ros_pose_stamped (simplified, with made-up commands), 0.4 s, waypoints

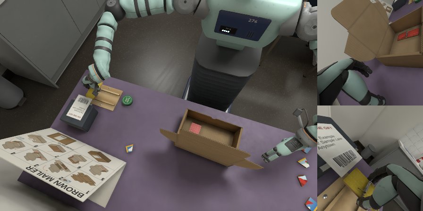R 468 -573 61, -1 0 -100, -3 -100 0, 41, tips 13 11 104, 18 65 105, 3 65 105. L 524 238 129, 7 -5 -100, -79 60 -8, 59, tips 12 -3 104, 18 -75 105, 4 -75 105. Base. Camera 768 -76 850, -36 -19 -91, -34 94 -6
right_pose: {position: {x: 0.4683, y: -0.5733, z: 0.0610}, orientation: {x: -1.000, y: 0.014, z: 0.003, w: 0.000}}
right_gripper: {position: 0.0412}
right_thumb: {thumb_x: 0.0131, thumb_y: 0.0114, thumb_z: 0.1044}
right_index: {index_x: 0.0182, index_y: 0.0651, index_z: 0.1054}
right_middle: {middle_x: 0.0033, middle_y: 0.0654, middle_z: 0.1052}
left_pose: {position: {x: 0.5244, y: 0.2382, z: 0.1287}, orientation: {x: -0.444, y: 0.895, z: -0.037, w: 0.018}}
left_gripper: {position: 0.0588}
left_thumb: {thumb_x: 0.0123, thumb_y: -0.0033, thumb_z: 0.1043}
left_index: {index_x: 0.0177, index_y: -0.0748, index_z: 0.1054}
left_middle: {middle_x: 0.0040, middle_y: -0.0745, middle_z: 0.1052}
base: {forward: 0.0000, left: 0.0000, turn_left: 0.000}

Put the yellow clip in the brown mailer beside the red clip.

right_pose: {position: {x: 0.4718, y: -0.5263, z: 0.1157}, orientation: {x: -0.994, y: -0.110, z: 0.001, w: -0.001}}
right_gripper: {position: 0.0266}
right_thumb: {thumb_x: 0.0139, thumb_y: 0.0251, thumb_z: 0.1026}
right_index: {index_x: 0.0179, index_y: 0.0564, index_z: 0.1042}
right_middle: {middle_x: 0.0034, middle_y: 0.0598, middle_z: 0.1041}
left_pose: {position: {x: 0.5239, y: 0.2385, z: 0.1291}, orientation: {x: -0.444, y: 0.895, z: -0.038, w: 0.019}}
left_thumb: {thumb_x: 0.0125, thumb_y: -0.0040, thumb_z: 0.1043}
left_index: {index_x: 0.0177, index_y: -0.0743, index_z: 0.1054}
left_middle: {middle_x: 0.0040, middle_y: -0.0744, middle_z: 0.1053}
